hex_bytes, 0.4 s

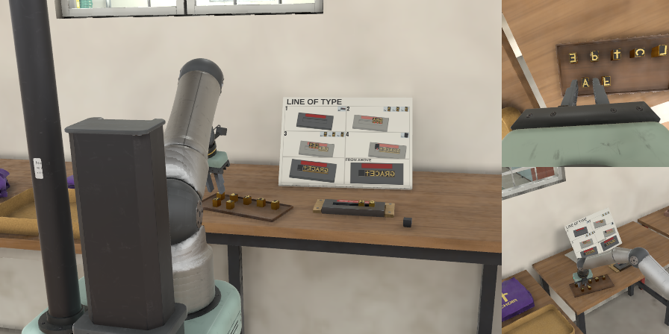R -116 548 1716, 18 94 29, 86 0 -50, 28. Base. Camera 608, -1 27 96, 100 3 0

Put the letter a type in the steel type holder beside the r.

7C97F888F7F680081BBEE800800800
